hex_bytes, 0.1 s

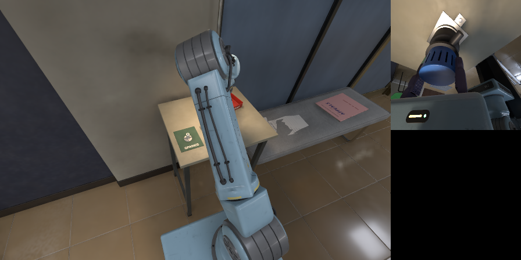R 119 553 634, 0 100 0, 96 0 -29, 56. Base. Camera 680, 0 75 67, 100 0 0

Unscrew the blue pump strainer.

8437FC7FF80080254F5AF800800800
